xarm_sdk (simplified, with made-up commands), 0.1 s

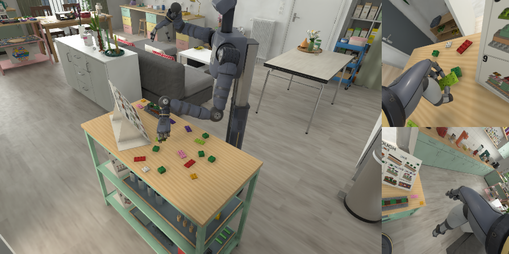R 461 -167 464, 0 0 -100, 100 0 0, 96, tips 15 -12 123, 21 106 124, 4 106 125, -13 107 122, -28 104 102. L 464 425 49, -1 1 -100, -12 -99 -1, 16, tips 17 -25 107, 17 -67 108, 7 -45 62, -10 -43 56, -22 -42 51. Base. Camera 403 1501 893, -8 -82 -57, -100 8 3
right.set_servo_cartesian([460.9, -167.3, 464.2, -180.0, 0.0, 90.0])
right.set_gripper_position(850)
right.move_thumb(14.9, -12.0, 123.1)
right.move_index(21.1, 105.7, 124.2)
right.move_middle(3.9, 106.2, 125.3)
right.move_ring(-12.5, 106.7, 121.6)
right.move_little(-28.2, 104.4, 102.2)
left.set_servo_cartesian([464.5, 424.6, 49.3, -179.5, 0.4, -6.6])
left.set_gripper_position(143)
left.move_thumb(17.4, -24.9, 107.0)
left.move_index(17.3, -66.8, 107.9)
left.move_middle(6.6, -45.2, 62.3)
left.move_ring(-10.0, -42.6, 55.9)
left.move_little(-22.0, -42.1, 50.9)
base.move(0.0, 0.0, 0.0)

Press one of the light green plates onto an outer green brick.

right.set_servo_cartesian([460.8, -167.3, 464.2, -180.0, 0.0, 90.0])
right.move_thumb(14.9, -11.9, 123.1)
left.set_servo_cartesian([486.1, 377.3, 53.5, -180.0, -0.1, -15.6])
left.set_gripper_position(5)
left.move_thumb(17.8, -34.8, 102.9)
left.move_index(19.3, -55.6, 102.7)
left.move_middle(6.6, -44.4, 62.9)
left.move_ring(-10.2, -42.8, 55.7)
left.move_little(-21.5, -41.7, 51.2)
